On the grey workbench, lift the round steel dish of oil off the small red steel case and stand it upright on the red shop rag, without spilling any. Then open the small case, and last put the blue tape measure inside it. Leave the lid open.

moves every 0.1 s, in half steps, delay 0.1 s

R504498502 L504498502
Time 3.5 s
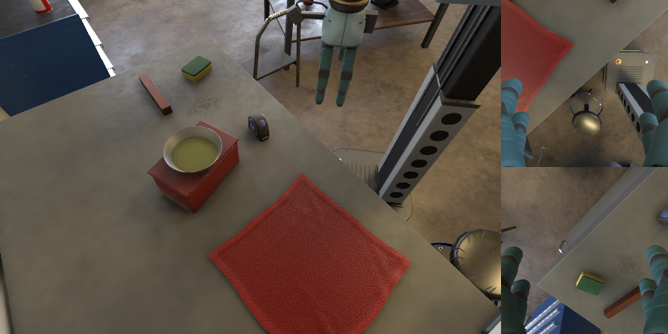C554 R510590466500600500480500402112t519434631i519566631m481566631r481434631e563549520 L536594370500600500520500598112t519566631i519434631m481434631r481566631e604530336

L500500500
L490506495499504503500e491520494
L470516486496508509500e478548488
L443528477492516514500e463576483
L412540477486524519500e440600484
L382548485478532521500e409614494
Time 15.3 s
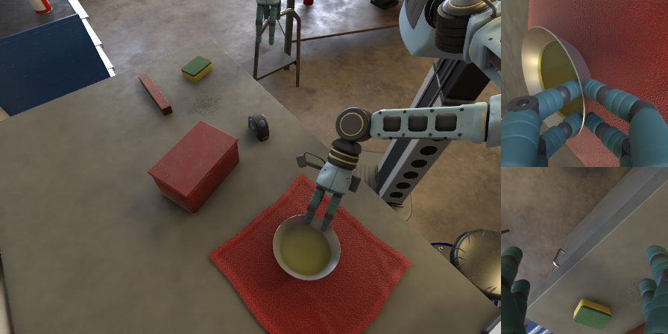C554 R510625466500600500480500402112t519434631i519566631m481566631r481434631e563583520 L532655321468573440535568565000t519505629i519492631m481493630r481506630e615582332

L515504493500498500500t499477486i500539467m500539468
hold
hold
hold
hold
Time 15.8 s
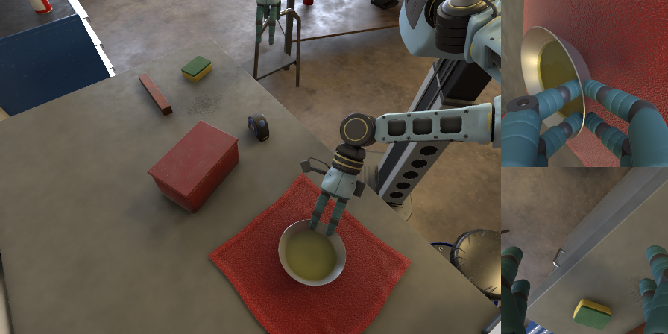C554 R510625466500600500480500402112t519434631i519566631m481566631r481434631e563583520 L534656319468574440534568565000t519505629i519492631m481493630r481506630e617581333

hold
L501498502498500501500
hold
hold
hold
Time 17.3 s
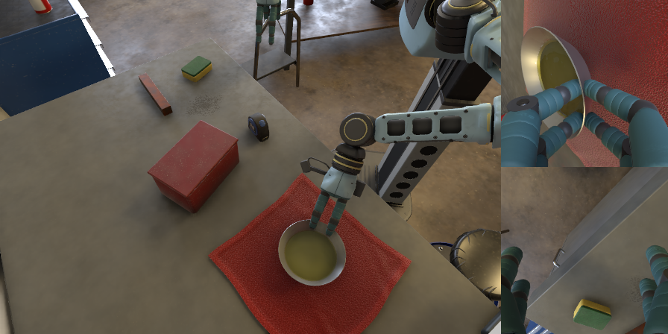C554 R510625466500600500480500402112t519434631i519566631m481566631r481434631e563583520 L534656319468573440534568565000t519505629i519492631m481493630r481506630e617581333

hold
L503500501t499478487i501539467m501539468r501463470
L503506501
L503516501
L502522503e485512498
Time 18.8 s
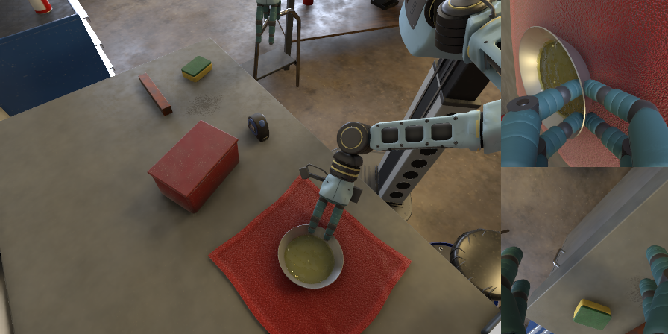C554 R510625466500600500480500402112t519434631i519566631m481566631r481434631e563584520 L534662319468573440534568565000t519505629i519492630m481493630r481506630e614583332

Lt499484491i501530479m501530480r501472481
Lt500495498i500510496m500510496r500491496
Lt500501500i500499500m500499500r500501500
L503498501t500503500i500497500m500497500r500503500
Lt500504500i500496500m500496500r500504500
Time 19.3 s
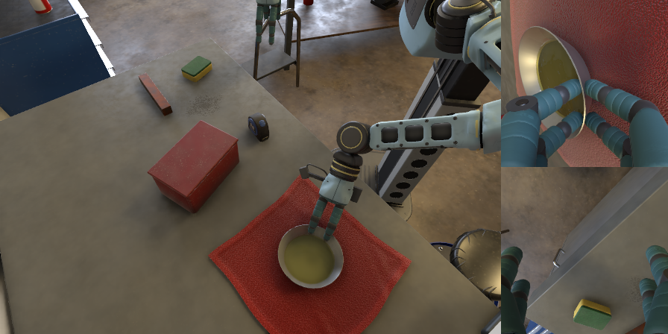C554 R510625466500600500480500402112t519434631i519566631m481566631r481434631e563584520 L534662319468573440534568565001t519507630i519490631m481490631r481508631e614583332

L503500501i500497499m500497499
hold
Lt500503500i500499500m500498500r500503500
Lt500503500i500499500
Lt500503501
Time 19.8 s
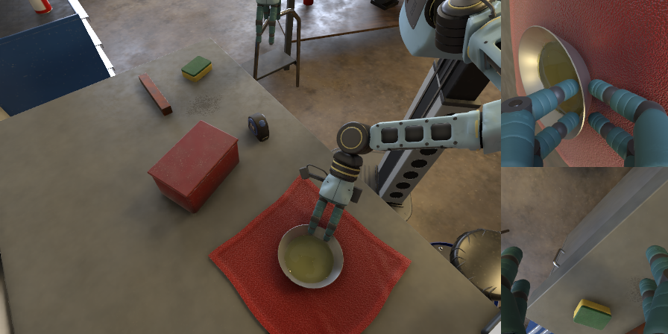C554 R510625466500600500480500402112t519434631i519566631m481566631r481434631e563584520 L534663319468573440534568565009t519512630i519487631m481487631r481512630e614583332

Lr500502500
hold
Lt500501500m500499500
hold
hold
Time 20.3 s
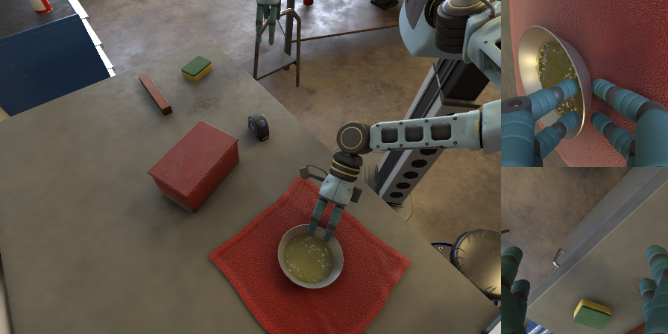C554 R510625466500600500480500402112t519434631i519566631m481566631r481434631e563584520 L534663319468573440534568565012t519514631i519486631m481486631r481514631e614583332

hold
hold
hold
hold
hold
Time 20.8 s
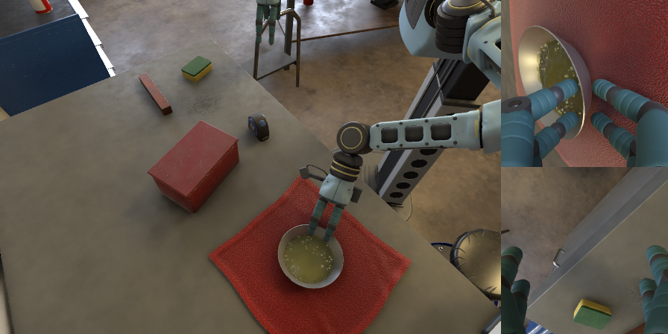C554 R510625466500600500480500402112t519434631i519566631m481566631r481434631e563584520 L534663319468573440534568565012t519515631i519486631m481486631r481514631e614583332

hold
hold
hold
hold
hold
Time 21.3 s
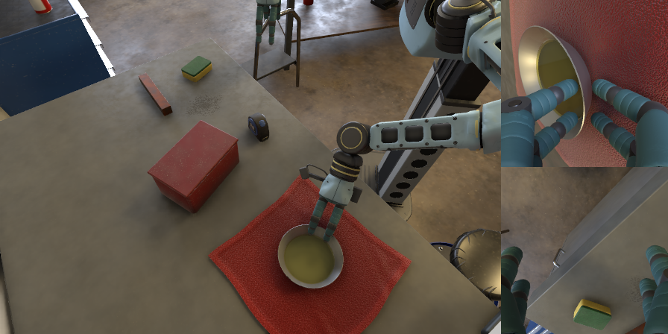C554 R510625466500600500480500402112t519434631i519566631m481566631r481434631e563584520 L534663319468573440534568565012t519515631i519486631m481486631r481514631e614583332

R505496508 L503492505
R507490515 L505484508
R510480531 L506468517
R514468548 L505454527499498503500
R516458566 L497436544499498506500
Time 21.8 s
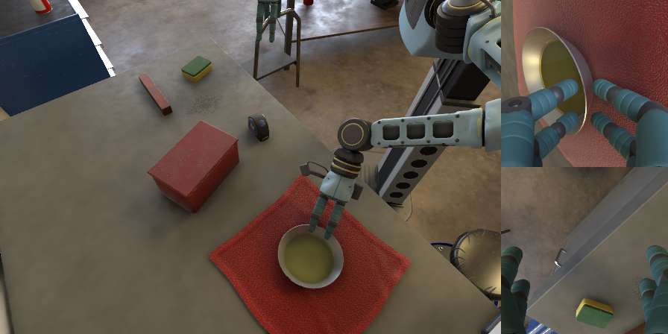C554 R510623468500600500480500402112t519434631i519566631m481566631r481434631e563583522 L534660321468573440534568565012t519515631i519486631m481486631r481514631e615582332

R519452578e516468566 L486424561496496509500
R520452580e521454567 L473416576496496512500
R518454574e520454558 L461410588494494516500
R515464557e517464541 L452406597493492519500
R511474540 L447404602491492520500
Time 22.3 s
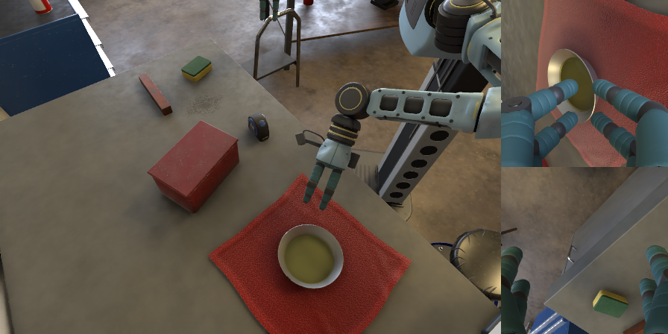C554 R513614483500600500480500402112t519434631i519566631m481566631r481434631e567576536 L529644335464569437526572564012t519515631i519486631m481486631r481514631e611583332

L440408604492492521500
L436416604491492523500
R503496505 L430430606490490525500
L424444607491490527500
L418460606489490528500
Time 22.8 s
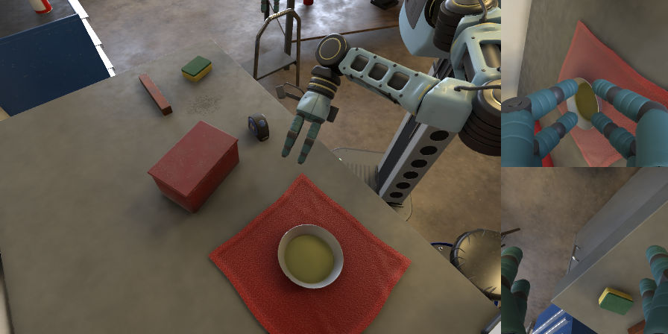C554 R514613486500600500480500402112t519434631i519566631m481566631r481434631e568575538 L516629354459559431512579561012t519515631i519486631m481485631r481514631e588589334

Re498500497 L416472603491490527500e356516565
Re497500495 L415482601489490528500e361484579
Re497500495 L410482602489490531500e364452596
L404482603487490532500e370436613
L400486601487490532500e382434627
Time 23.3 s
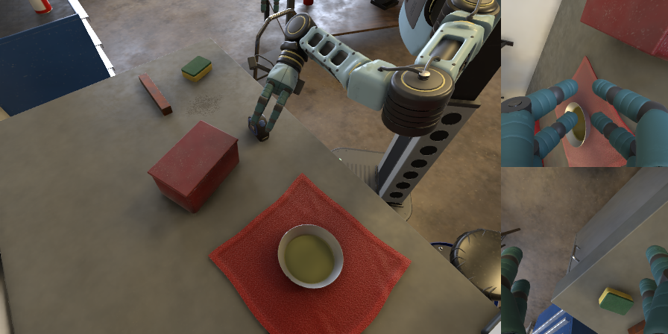C554 R514613486500600500480500402112t519434631i519566631m481566631r481434631e568575538 L499625373455547424493583556012t519515631i519486631m481485631r481515631e561587349

L395496600489490531500e395442640
L391508597490492530500e408452653
L386520593491492527500e421480659
L387528588493494526500e436506657
L394538579495494522500e451536647
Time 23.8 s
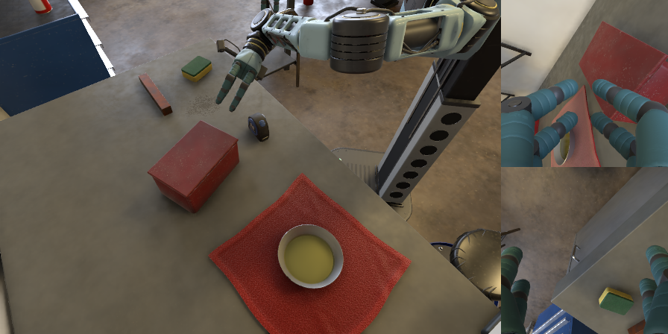C554 R514613486500600500480500402112t519434631i519566631m481566631r481434631e568575538 L477626391453532418473584548012t519515631i519486631m481485631r481515631e543579377

L405548567496498517500
L421556550499500513500
L437562531498502508500
L455558514
L470550505
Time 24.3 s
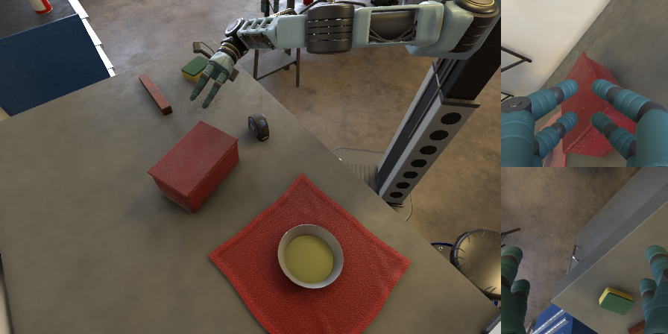C554 R514613486500600500480500402112t519434631i519566631m481566631r481434631e568575538 L461635400452525416464582545012t519515631i519486631m481485631r481515631e539589398

L484536501
hold
hold
L502504499
hold
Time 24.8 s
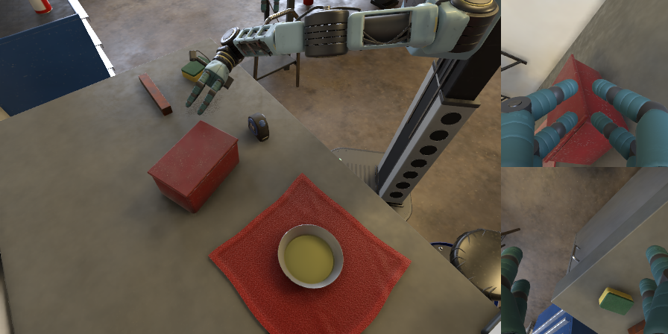C554 R514613486500600500480500402112t519434631i519566631m481566631r481434631e568575538 L459640400452526416465582545012t519515631i519486631m481485631r481515631e539593401

hold
hold
hold
hold
R506498501 L503498498
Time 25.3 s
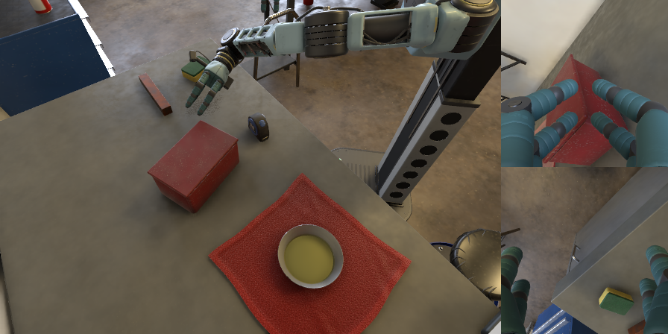C554 R514613486500600500480500402112t519434631i519566631m481566631r481434631e568575538 L459640400452526416465582545012t519515631i519486631m481485631r481515631e539593401

hold
R506498501
hold
hold
L500500493t500513500i500486500m500487500r500513500
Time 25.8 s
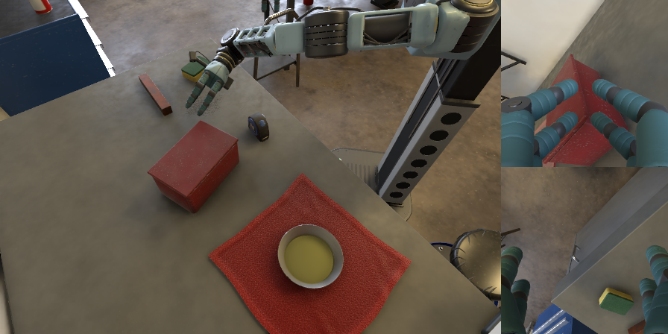C554 R514612486500600500480500402112t519434631i519566631m481566631r481434631e568575538 L459640400452526416465582545012t519515631i519486631m481485631r481515631e539593401

L498502485t500514500i500485500m500485500r500515500
L494508468i500487500
L491510456t500505500m500494500r500506500
L491512449
L494510449
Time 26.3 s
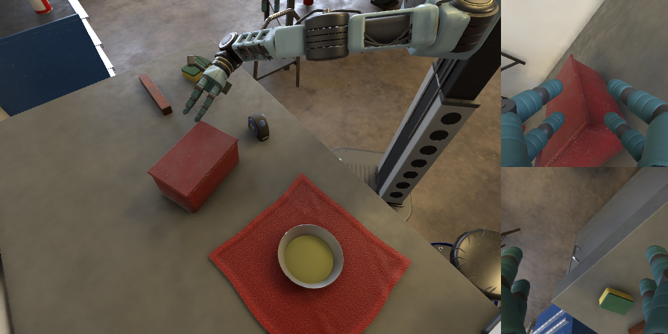C554 R514612486500600500480500402112t519434631i519566631m481566631r481434631e568575538 L457641395452526416465582545041t519529631i519472631m481472631r481528631e539593399

L501506457
L508498464
L510488475
L508480483
L506472491
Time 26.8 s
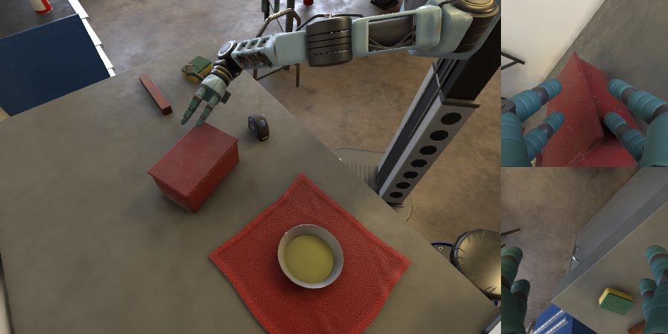C554 R514612486500600500480500402112t519434631i519566631m481566631r481434631e568575538 L457641388451526417465582546042t519529631i519471631m481471631r481529631e539592393

L507462496
L511450495
L516438492
L524428485
L530422481r500498500
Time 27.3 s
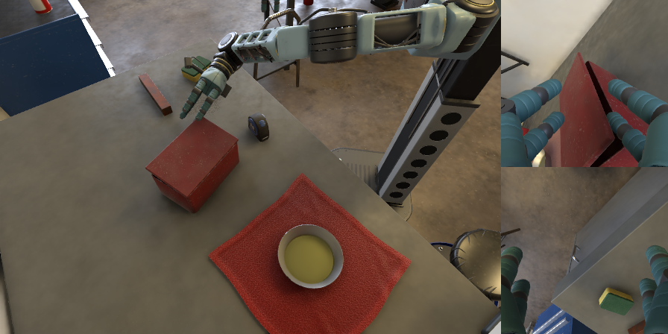C554 R514613486500600500480500402112t519434631i519566631m481566631r481434631e568575538 L459634387451526417465582546042t519529631i519471631m481471631r481530631e540587389

L541420474
L549422469
L556426462r500498500
L563432458r500498500
L568442454r500498500
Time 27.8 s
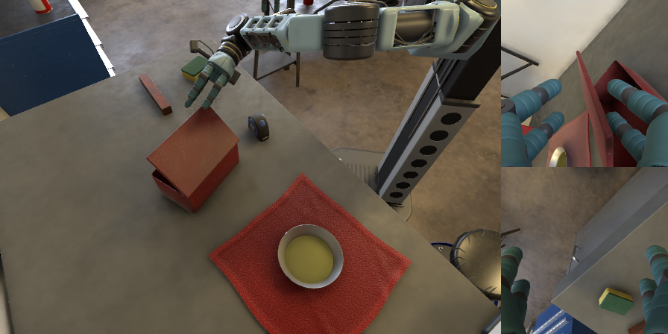C554 R514613486500600500480500402112t519434631i519566631m481566631r481434631e568575538 L466620381451526417466582546042t519529631i519471631m481471631r481529631e543578378

L572452452
L568464454
L565474457
L558484461r500501500
L552490467r500501500
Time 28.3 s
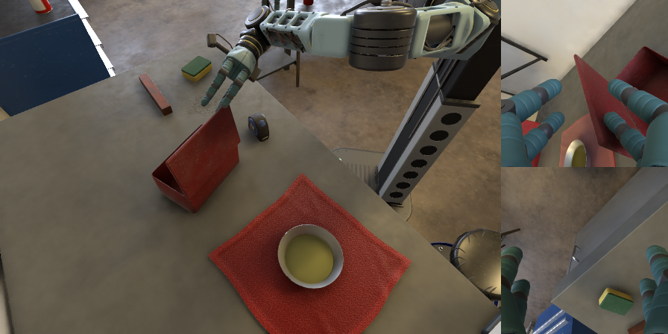C554 R514612486500600500480500402112t519434631i519566631m481566631r481434631e568575538 L478612372451526417465582546042t519529631i519471631m481471631r481528631e552572364

L541494474
L531496482
hold
hold
L506498498
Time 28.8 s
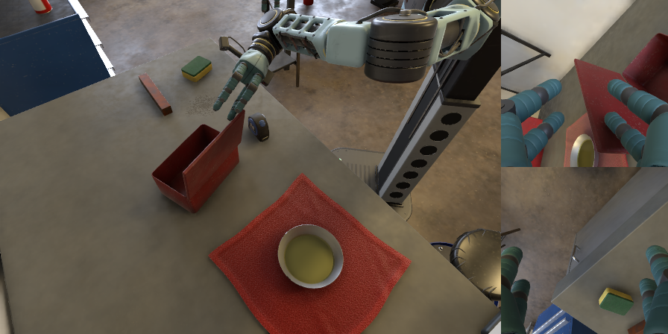C554 R514612486500600500480500402112t519434631i519566631m481566631r481434631e568575538 L485611368451526417465582546042t519529631i519471631m481471631r481529631e557572357

hold
hold
hold
L505498511502502499500t500506500i500494500m500493500r500506500
L506498525502504496500t500507500i500493500r500507500
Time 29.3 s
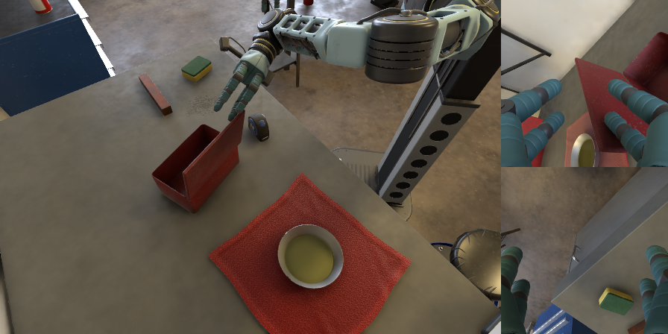C554 R514612486500600500480500402112t519434631i519566631m481566631r481434631e568575538 L485611368451526416465582546042t519529631i519471631m481471631r481529631e557572357

L507496548505506492500
L509496570506510487500m500497500
L510496586509516480500
L509496596513520475500
L509496596516524469500m500499500
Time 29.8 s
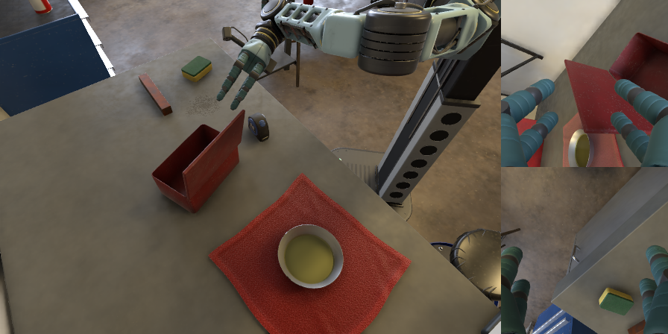C554 R514613486500600500480500402112t519434631i519566631m481566631r481434631e568575538 L486611378449532421474582550055t519536631i519464631m481465631r481535631e555571360

L508496595518528465500
L506494591519530462500
L505494589519532462500
L507494586520532461500
L511494578520532461500
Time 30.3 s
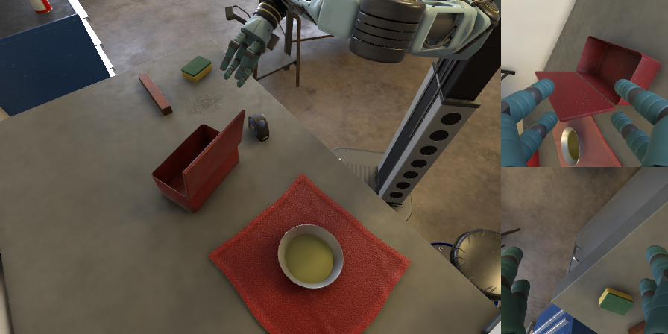C554 R514612486500600500480500402112t519434631i519566631m481566631r481434631e568575538 L486611396446553435503579562055t519536631i519464631m481464631r481536631e552568365

L525494558520532461500
L542496533520532461500
L562496501520532461500
L581496475519530462500
L593496456519530462500
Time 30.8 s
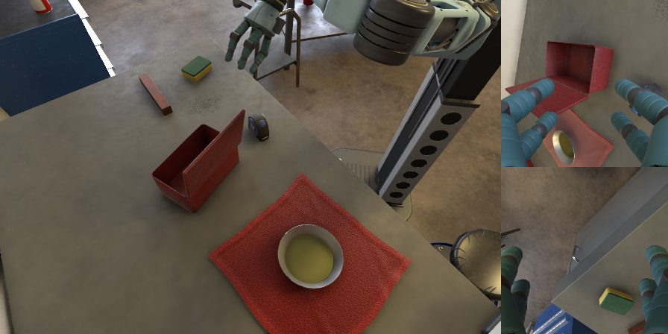C554 R514613486500600500480500402112t519434631i519566631m481566631r481434631e568575538 L493611405450574455536565567055t519536631i519464631m481464631r481536631e554567363

L596500446520530461500
L583510452519530459500
L562522463519530459500
L528542485519530459500
L498560504519530459500
